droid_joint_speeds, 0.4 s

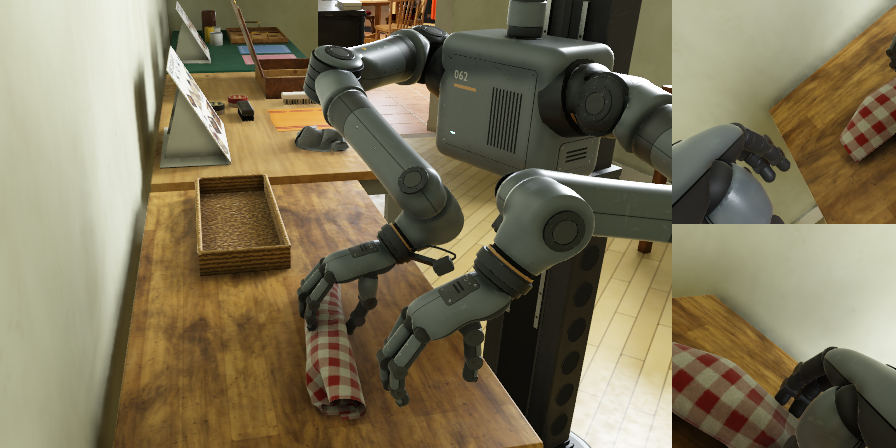R joints 94 8 -91 75 -135 92 -66, 543 129 55, 27 -11 -96, 89 -36 30, 42, tips 17 18 123, 26 78 125, 6 76 124, -15 73 121. L joints 12 75 -8 111 76 -61 3, 568 376 123, 1 0 -100, -92 39 -1, 74, tips 17 -1 124, 28 -92 125, 6 -92 125, -17 -92 121. Torso joints 597. Base. Camera 1006 827 578, -51 -76 -40, -83 55 1

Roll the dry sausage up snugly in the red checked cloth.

[-0.27, 0.26, 0.44, -0.42, 0.79, -0.35, -0.90, 0.69, -0.003, -0.030, 0.007, 0.000, 0.011, 0.002, 0.000, 0.003, 0.001, 0.000, -0.006, -0.002, -0.01, 0.01, 0.01, 0.00, 0.01, 0.00, 0.00, 0.23, 0.000, 0.000, 0.000, 0.000, 0.000, 0.000, 0.000, 0.000, 0.000, 0.000, 0.000, 0.000, -0.001, 0.000, 0.000, -0.002]
